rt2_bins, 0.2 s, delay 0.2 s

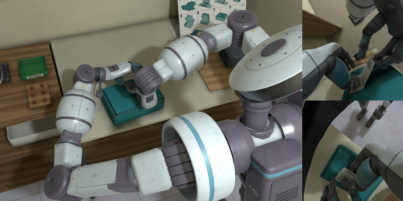R 561 145 939, 83 3 -56, -55 -11 -83, 19, tips 19 28 153, 29 67 155, 6 66 155. L 642 140 920, 0 -63 -78, -16 77 -62, 28, tips 21 -35 152, 30 -83 155, 5 -83 155. Base. Camera -217 465 1995, 54 -26 -80, -35 -93 7

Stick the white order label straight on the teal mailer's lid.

0 125 129 128 128 128 128 219 128 128 128 128 128 128 128 128 128 129 128 128 127 128 128 117 128 128 128 128 128 128 128 128 128 128 128 128
